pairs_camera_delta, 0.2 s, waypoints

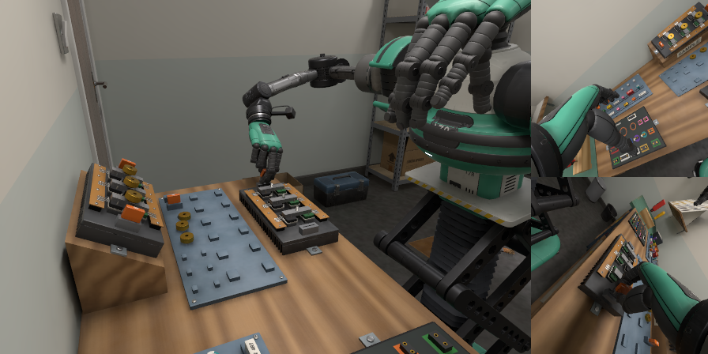R -3 2 868, -20 96 20, 43 27 -86, 0, tips 12 47 120, 21 54 124, 7 55 125, -10 43 56, -22 42 51. L 181 -71 355, 0 93 38, 92 -15 36, 96, tips 15 12 123, 21 -106 124, 4 -106 125, -13 -107 122, -28 -104 102. Base. Camera 387, 0 -93 -38

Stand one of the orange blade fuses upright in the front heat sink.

R: position x=-1 y=-5 z=-1 thumb thumb_x=+8 thumb_y=+26 thumb_z=-15 index index_x=-2 index_y=-16 index_z=-7 middle middle_x=-2 middle_y=-18 middle_z=-10 ring ring_x=+0 ring_y=+0 ring_z=+0 little little_x=+0 little_y=+0 little_z=+0 | L: position x=+0 y=+1 z=+0 | base forward=+0 left=+0 turn_left=+0.0
